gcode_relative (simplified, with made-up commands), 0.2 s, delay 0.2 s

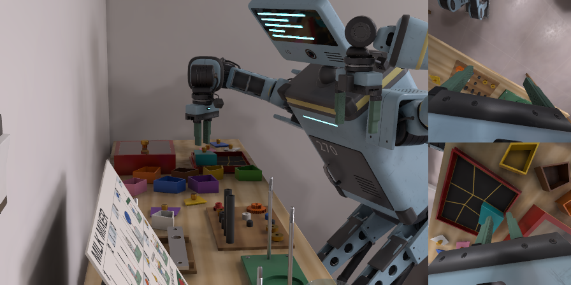R 426 -293 92, 0 0 -100, 91 41 0, 30. L 345 365 258, 0 0 -100, 0 100 0, 110. Base. Camera 1279 1537 537, -43 -88 -22, -90 44 1

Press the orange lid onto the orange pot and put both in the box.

T1 G91 G1 X11.4 Y-32.6 Z1.1 A0.0 B0.0 C-5.1 S29.7
